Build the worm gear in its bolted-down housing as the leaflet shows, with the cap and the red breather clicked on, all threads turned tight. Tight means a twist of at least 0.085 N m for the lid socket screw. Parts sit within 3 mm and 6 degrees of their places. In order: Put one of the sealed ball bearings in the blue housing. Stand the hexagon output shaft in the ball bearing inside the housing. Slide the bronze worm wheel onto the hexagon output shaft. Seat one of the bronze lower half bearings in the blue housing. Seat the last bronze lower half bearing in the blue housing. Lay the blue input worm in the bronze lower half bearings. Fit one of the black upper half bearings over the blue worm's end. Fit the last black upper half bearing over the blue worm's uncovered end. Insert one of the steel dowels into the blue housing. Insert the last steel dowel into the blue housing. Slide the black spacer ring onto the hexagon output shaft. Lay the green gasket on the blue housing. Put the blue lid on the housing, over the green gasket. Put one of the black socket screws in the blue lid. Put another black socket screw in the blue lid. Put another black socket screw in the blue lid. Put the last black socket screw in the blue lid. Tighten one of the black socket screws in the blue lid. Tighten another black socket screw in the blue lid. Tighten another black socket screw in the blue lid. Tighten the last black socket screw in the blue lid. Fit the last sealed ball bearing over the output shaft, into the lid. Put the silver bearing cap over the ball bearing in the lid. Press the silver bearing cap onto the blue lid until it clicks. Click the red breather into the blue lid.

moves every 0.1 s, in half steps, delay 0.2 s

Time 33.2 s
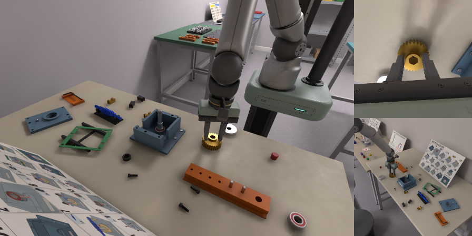C536 R531600362500600500400500505023e554473415

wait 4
R498488499
R496474501500502500500
R484452503500506500500
R467436510500510500500
R440434516500516500500
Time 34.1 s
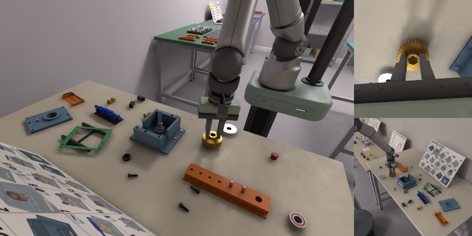C536 R530597362500600500400500506023e555471416

R415438520500524500500
R404442523500528500500
R403442527499528502500
R405444525499528502500e481510519
R408448524500528500500
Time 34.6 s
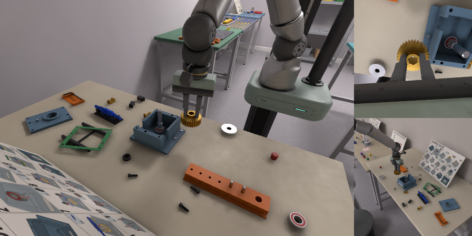C536 R509580367500600500404500526023e557469424

R420464520500524500500
R438482515500518500500
R465504510499510502500
R488516504
R500516500
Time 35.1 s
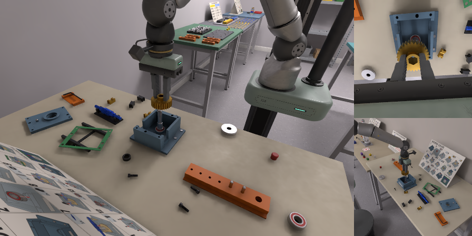C536 R488571373500600500412501547023e550473426

R503510499
hold
hold
hold
R498504499
R498512499
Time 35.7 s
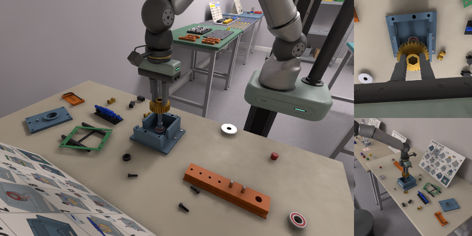C536 R488574373500600500412500547023e549474426

R500522500
R502530501
R500538500
R500540500
R502534501
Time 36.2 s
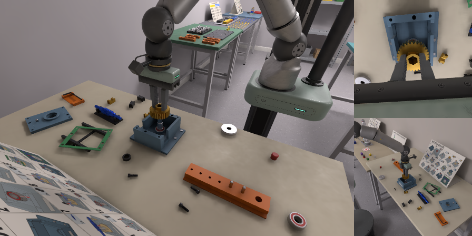C536 R487582373500600500412500547023e546477425

R500524500500502500500
R500514500500508500500
R500506500500510500500
R500500500500494500500
R500498500500478500500
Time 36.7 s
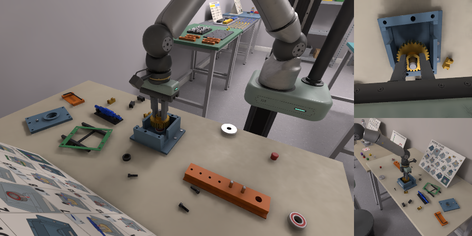C536 R487589373500600500414500550023e544479423

R500498500500488500500
R500500500500506500500
R500508500500510500500
R502516501
R502516501
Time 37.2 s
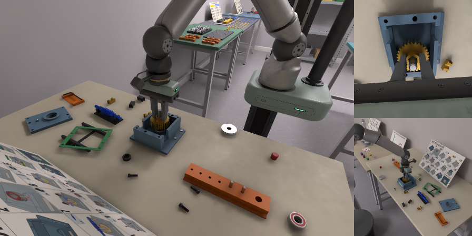C536 R487590373500600500412500547023e543480423

R500512500
R500506500
hold
hold
R500500500500500500510
